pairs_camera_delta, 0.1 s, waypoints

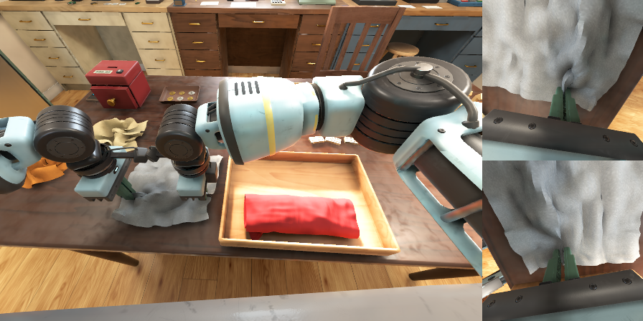R -97 84 456, -1 61 79, -1 -79 61, 8. L -284 85 455, -1 61 79, 0 79 -61, 2. Base. Head -3 52. Camera 425, 0 -62 -79

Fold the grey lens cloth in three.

R: rotation rx=+0.0 ry=-0.2 rz=-0.1 grip=-3 | L: rotation rx=-0.1 ry=+0.4 rz=+0.0 grip=-1 | base forward=+0 left=+0 turn_left=+0.0
